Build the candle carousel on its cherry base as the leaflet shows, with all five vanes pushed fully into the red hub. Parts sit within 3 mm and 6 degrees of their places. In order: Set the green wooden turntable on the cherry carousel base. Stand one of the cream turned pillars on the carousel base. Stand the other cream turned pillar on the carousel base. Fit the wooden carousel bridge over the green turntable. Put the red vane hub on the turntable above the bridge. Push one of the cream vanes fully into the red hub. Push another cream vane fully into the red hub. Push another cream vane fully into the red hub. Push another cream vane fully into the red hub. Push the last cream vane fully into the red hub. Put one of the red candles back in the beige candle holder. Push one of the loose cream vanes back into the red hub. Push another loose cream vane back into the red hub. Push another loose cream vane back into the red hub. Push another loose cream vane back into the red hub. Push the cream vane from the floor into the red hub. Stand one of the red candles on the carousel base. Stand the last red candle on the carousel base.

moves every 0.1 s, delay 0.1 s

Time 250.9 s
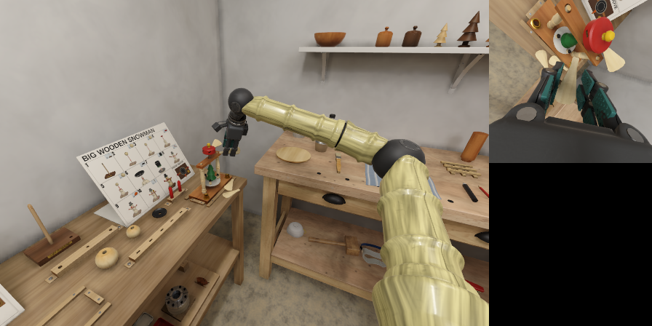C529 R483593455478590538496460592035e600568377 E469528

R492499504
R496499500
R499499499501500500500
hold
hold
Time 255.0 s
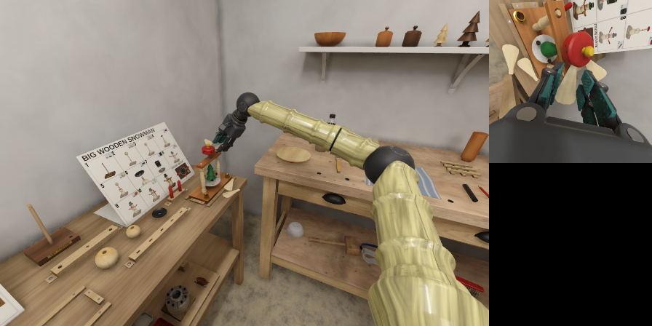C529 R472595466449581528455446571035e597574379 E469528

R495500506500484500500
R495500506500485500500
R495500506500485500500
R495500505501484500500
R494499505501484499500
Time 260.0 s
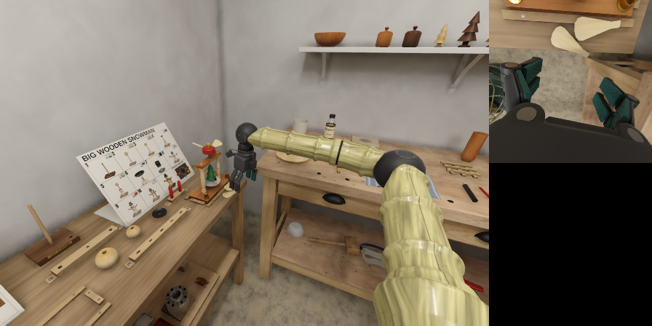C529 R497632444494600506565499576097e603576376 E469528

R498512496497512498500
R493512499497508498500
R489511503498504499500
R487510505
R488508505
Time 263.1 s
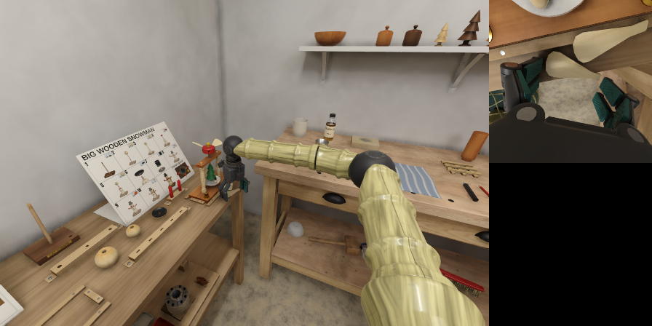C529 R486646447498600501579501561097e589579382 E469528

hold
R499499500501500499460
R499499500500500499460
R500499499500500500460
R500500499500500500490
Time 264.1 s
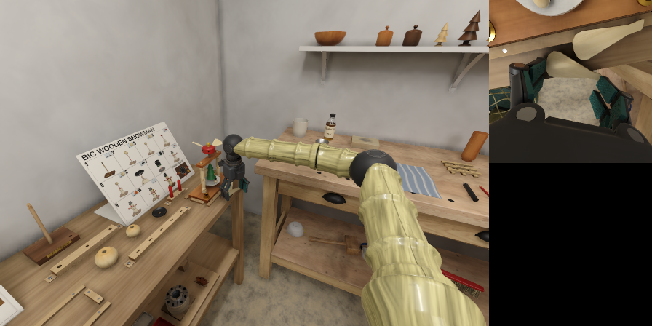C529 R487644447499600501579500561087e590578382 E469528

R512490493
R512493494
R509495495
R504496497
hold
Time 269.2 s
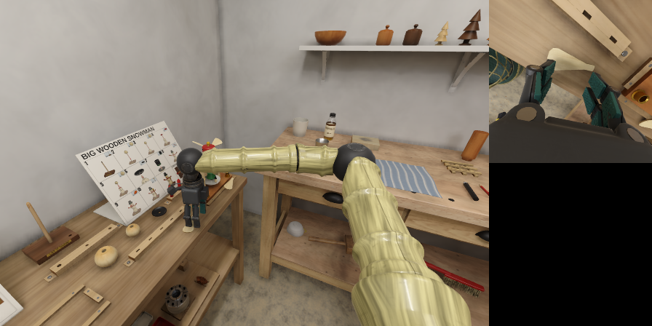C529 R454637401495600503514498599059e577574386 E469528

R510474505504517503500e516493495
R510474505504517503500
R509474506504518503500
R509473506504518503500
R509474505504518503500
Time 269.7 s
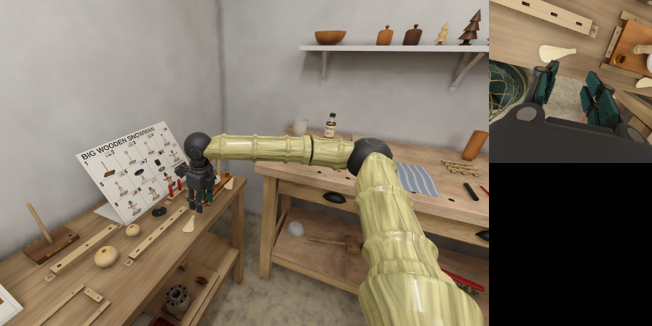C529 R460623405491599512546493588051e585569383 E469528

R508476504504518504500
R505481503504517504500
R502487501504517503500e501497499
R498494499504518503500
R495501496503518503500
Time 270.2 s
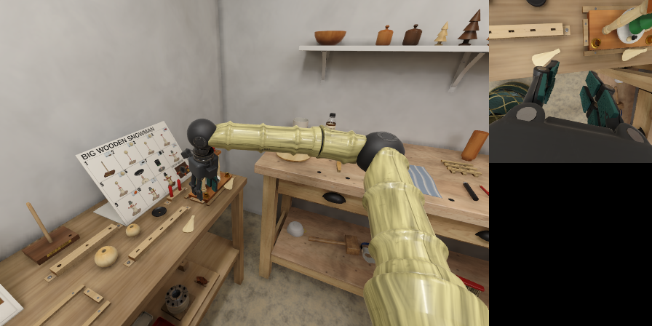C529 R463611407490597523574492567051e589564381 E469528

R492507494504517503500
R488512492504517503500
R485517491504518504500
R484520490504518504500
R484521489504517503500e478509508
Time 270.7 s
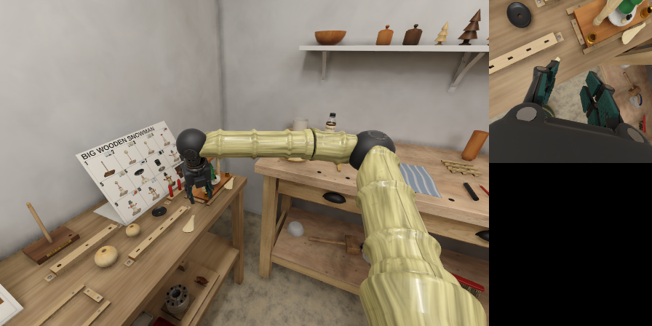C529 R458616404494594532593494537051e583564383 E469528

R484520489504517503500
R484521489504518504500
R486521490504516503500
R488521491503514503500
R491521494502510502500
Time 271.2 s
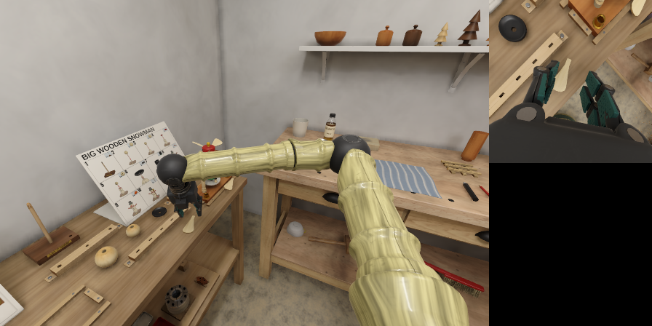C529 R450628398500592540600498504051e570569387 E469528

R495520497501505501500
R498517498
R500512499
R500506500
R500502500
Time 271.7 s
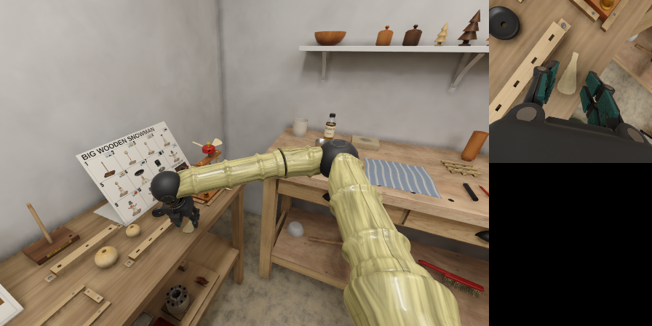C529 R447638396502591542600500494051e565573388 E469528

hold
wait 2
R500500500
R500502500499501500500
R500504500
R500505500499500500500
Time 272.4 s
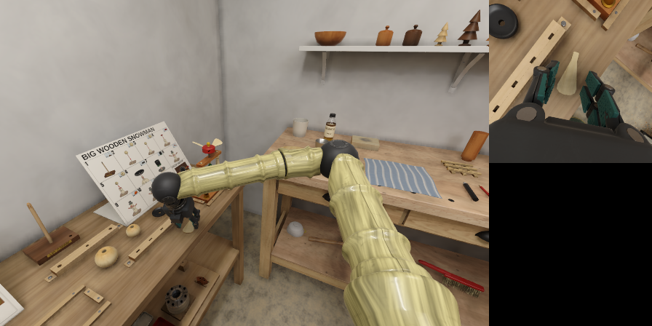C529 R448639396502591541600500494051e566573388 E469528

R500505500
R500505499
R500505499
R500505500
hold
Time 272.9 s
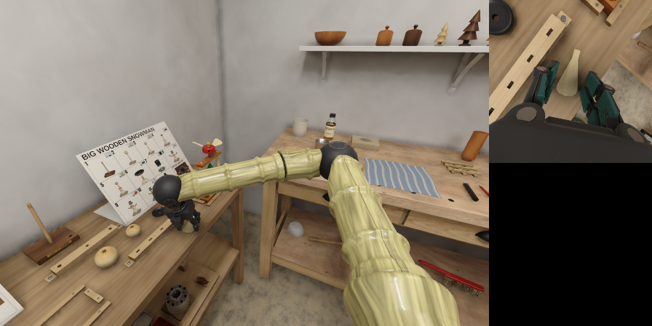C529 R448642396502592540600500494051e566574388 E469528

R500500500
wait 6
R499499500500500500460
R499499500500500500460
R500500500500500500460
R500500499500500500461
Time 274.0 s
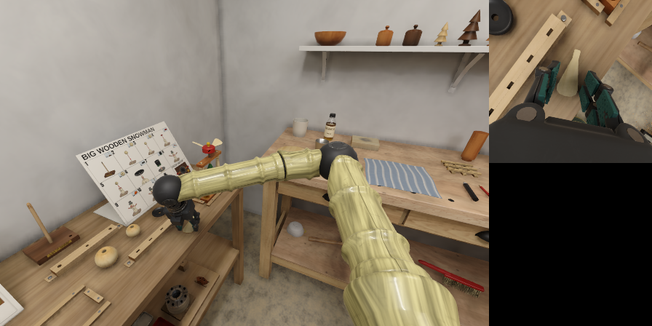C529 R448642396502592540600500494039e565574388 E469528

hold
R500500500
R500497500
R500491500
R500486500
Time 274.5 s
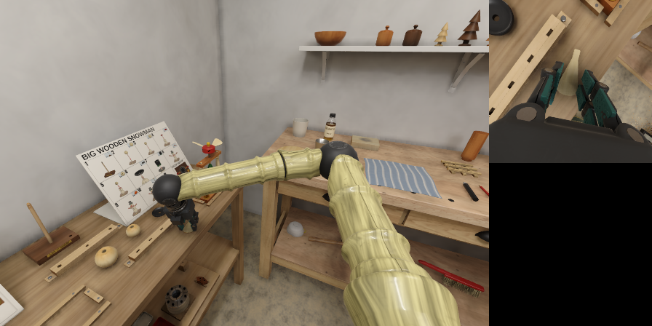C529 R448641396502592540600500494036e566574388 E469528

R500485500
R499486500
R499489500
R500493499
hold
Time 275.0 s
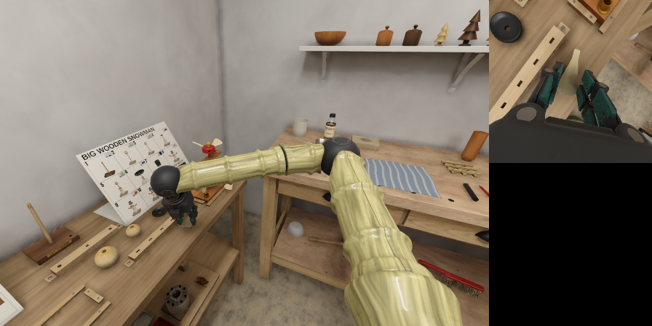C529 R448634396502592540600500494036e566570388 E469528

R500499500
hold
hold
R502497503501498499500
R506494507501494498500
R511489512501490497500
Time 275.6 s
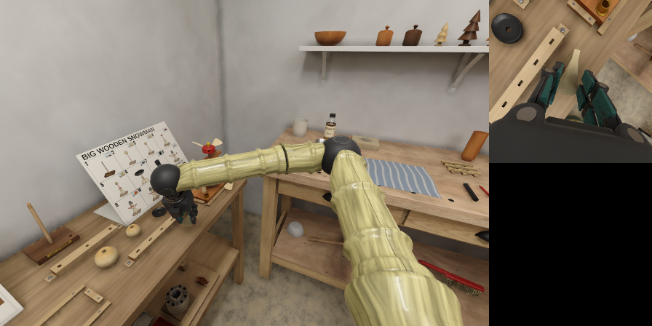C529 R448633397502591541600500495036e567570388 E469528

R515485516502486496500
R517483519503484495500e524495494
R518482521503483494500
R519482521503483494500
R519482521503483495500
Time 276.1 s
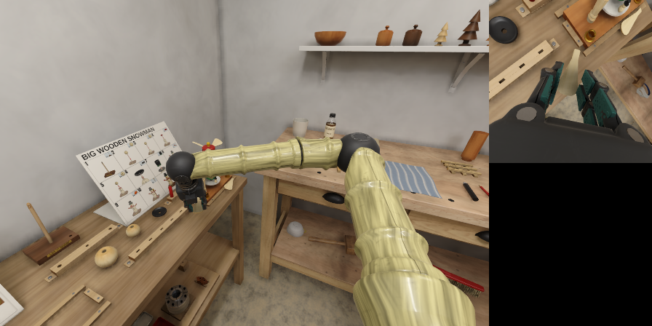C529 R456625406499590544597491521036e578566385 E469528

R519482521503483495500
R519482521503483494500
R518482521503483494500
R518482521503483494500e523500491
R518482521503483495500
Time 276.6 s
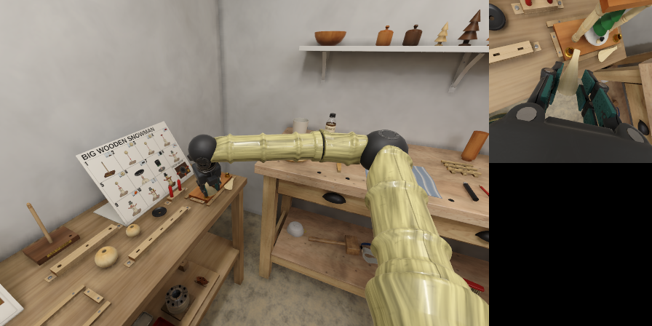C529 R467615418492588548583479551036e592563380 E469528

R518483521502483495500
R517482522503483494500
R516482523503483494500
R514482523503483495500
R514482524503483495500
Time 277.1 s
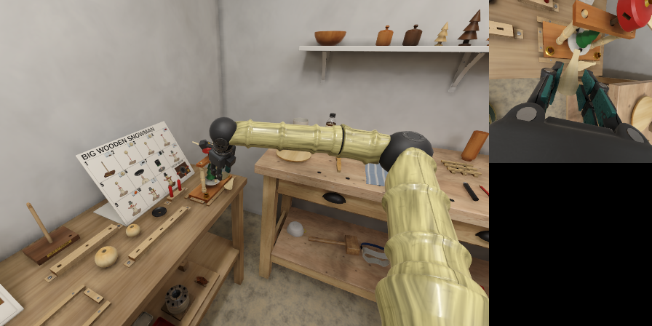C529 R476606431486586548560469574036e602562375 E469528

R512483525503483494500
R510483525503483494500
R510483526503483494500e504501498
R510482526503483495500
R510483526503483495500
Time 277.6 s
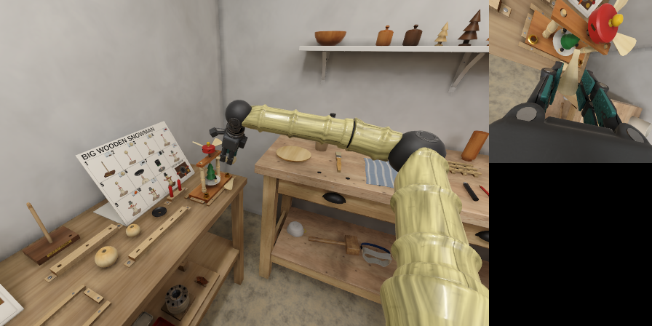C529 R483596445479586547529460587036e606561373 E469528

R508484525503484495500
R500489518502489496500
R492495509501495498500
hold
R497499499
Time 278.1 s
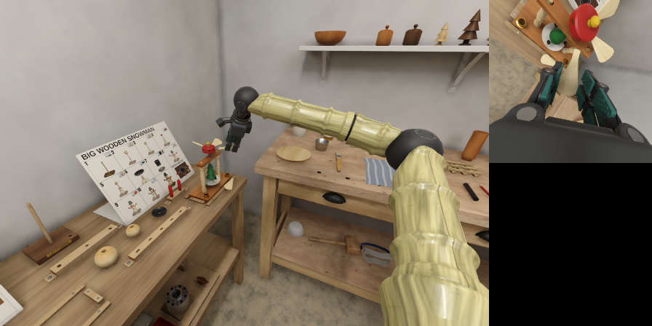C529 R484590456474586544504456590036e604559373 E469528

R500499499501500500500
hold
hold
hold
hold
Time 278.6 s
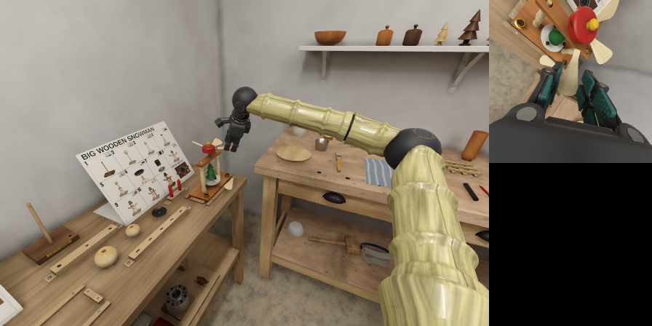C529 R484590456474586545504455589036e604559374 E469528

R498500500
R496500500500499500500
R494500501500499501500
R494501501
R494501500
